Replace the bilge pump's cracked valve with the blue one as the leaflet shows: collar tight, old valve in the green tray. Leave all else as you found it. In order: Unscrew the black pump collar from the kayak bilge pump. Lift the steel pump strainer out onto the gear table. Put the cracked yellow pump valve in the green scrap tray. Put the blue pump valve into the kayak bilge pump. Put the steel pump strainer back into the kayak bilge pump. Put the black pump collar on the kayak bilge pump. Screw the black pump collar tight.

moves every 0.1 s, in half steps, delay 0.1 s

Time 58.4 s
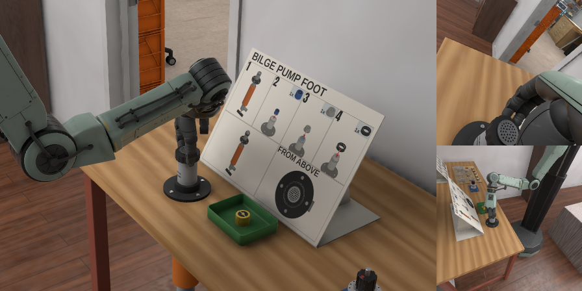C529 R483695605500600502485498599048t520522649i530590650m508589650r487551568e420653531

R500504500500542500500
R500504500500562500500
R497502500500570500500
R497502500500568500500
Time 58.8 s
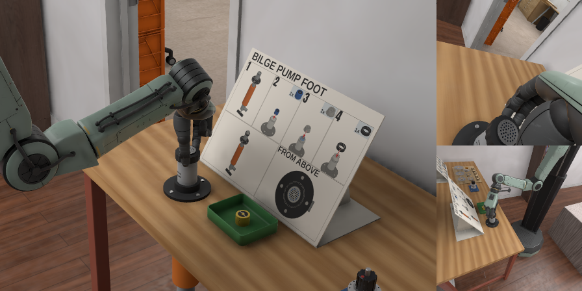C529 R483695605500600501532499595048t519522649i530590650m508589650r487551568e410656526

R499504501500564500500
R500502500499562499500
R497502500499562499500
R499504501500562497500
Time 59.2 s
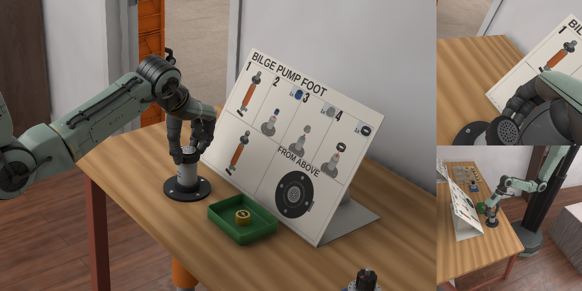C529 R483695605501600501568499574048t519522649i530590650m508589650r487551568e403658524

R499502501501560499500
R499502501500560500500
R499504501499562501500
R499502501497562500500
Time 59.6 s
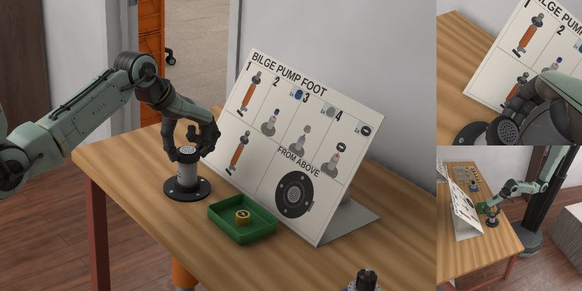C529 R483695605501600501595499530048t519522649i530590650m508589650r487551568e401658525

R499502501499566499500
R499504501500570500500
R499502501499570501500t501517497i499491499m500493498
R500502503499550501500t501506499i500497499m500497499
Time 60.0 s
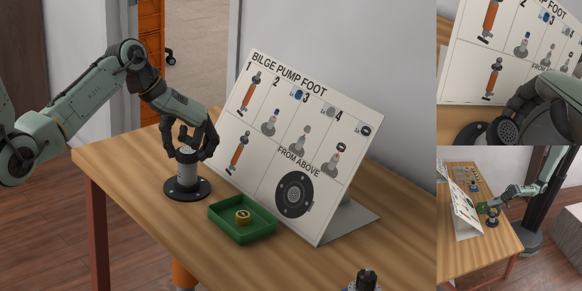C529 R482695605502600501599498485048t519522649i530590650m508589650r487551568e404656535

R500502503497524500500t500499500i500500499m499500500
R500502500i500501500m500501500
Rt501500500
Rt501500500i500501500m500501500
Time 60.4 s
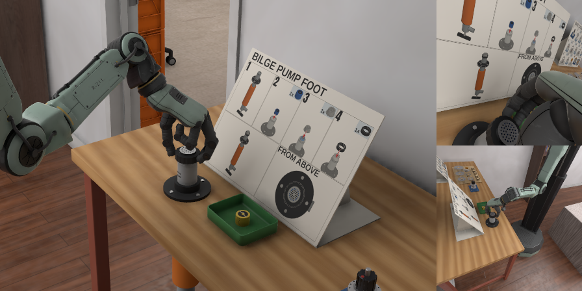C529 R482696605502600499597498474053t519520649i531592650m507591650r487551568e405655538

Rt501498500i500503500m500503500
Rt501494500i500506500m500506500r500499503
Ri500504500r500499506
Rt500498500r500499506
R493502498500500497500m501500500r500499507
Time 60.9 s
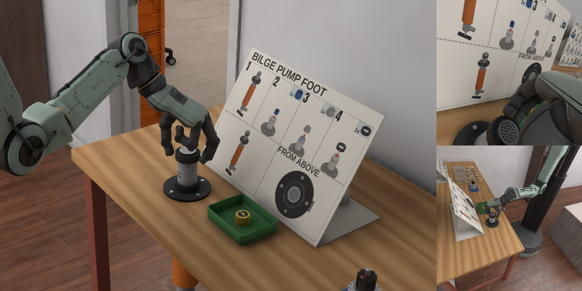C529 R482696605502600499597498474062t519515649i531596650m507597650r487550574e405655538

R481508490498498491500r500499506
R468510480498494486500r500499504
R464510466497492484500r500499502
R457510461497490484500i499495500
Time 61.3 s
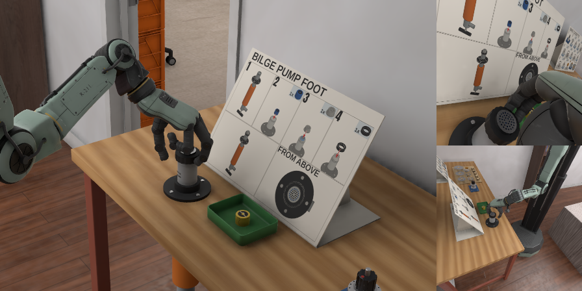C529 R478697601511599498597489478065t519516649i531604650m508596650r487549579e399657530

R450510475497490484500i499491500
R451508496496490487500i500488500
R455506516499488493500i501487500
R464504538500486500500i502489500
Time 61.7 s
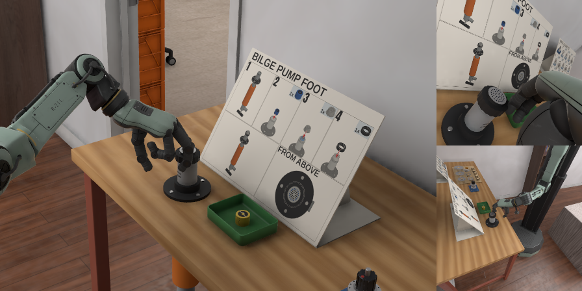C529 R467699598521598497597479485060t519516649i528592650m508596650r487548579e393659521

R478502560500486503500i502494500
R498504569499486501500i503501500
R513504566500488500500i503506500
R527506559501486501500i502506500m502509502
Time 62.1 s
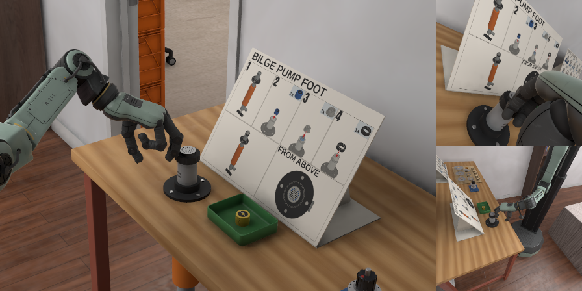C529 R465698610523597498597477492053t519516649i531590649m507584647r487548579e395658528

R542510540501486504500i500506501m502515504
R552510516500488506500m501518504
R552510489501490504500i499502500m500517503
R547504469501490501500m499511502
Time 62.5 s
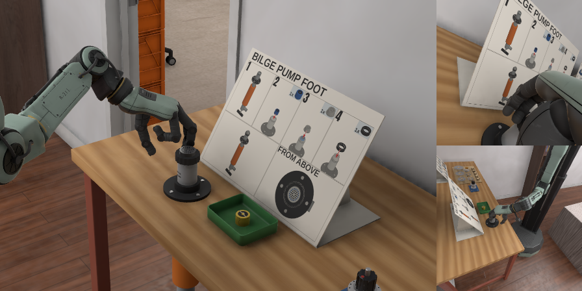C529 R476699614521598500598479502064t519516649i531596650m510602650r487548579e398657532

R534502451501490501500
R522500440501490501500m498500500
R511502431500490500500m499497499
R497502430499490499500m499494499
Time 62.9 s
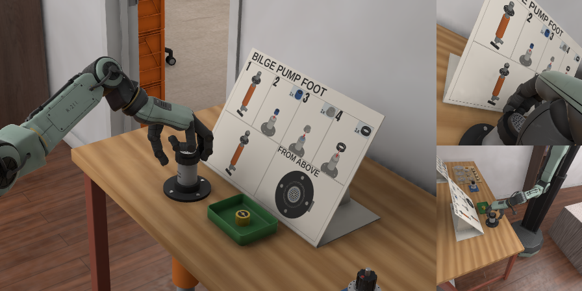C529 R480699603520598502597480509068t519516649i532601650m508604651r487548579e395659521

R479502441500490500500m500493499
R465500459501490499500i498491500
R456500478501490499500i499488500
R452500500500490500500i501487500m500499500
